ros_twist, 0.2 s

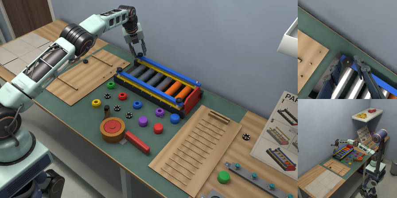R 810 77 117, 33 1 -94, 72 -64 25, 40. Base. Camera -102 -668 924, 57 42 -70, 61 -79 2

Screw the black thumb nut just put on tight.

twist: {linear: {x: -0.002, y: -0.002, z: 0.011}, angular: {x: -0.51, y: -0.01, z: 1.47}}
gripper: {position: 0.040}
cmd_vel: {linear: {x: 0.000, y: 0.000}, angular: {z: 0.00}}
